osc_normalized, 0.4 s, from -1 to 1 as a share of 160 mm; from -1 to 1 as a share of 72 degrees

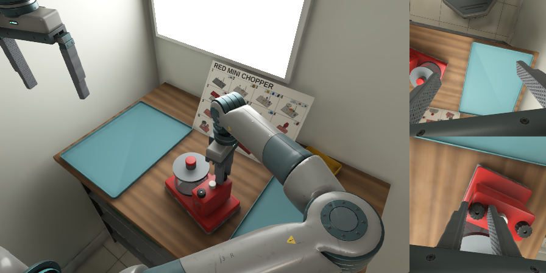R 531 -378 147, 0 0 -100, -95 30 0, 33. L 435 0 461, 0 0 -100, 0 100 0, 128. Camera 48 -456 803, 68 19 -71, 27 -96 0

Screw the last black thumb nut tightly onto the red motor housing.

[0.000, 0.003, -0.001, -0.004, -0.003, 0.648, 0.49, 0.000, 0.000, 0.000, 0.000, 0.000, 0.000, -1.00]
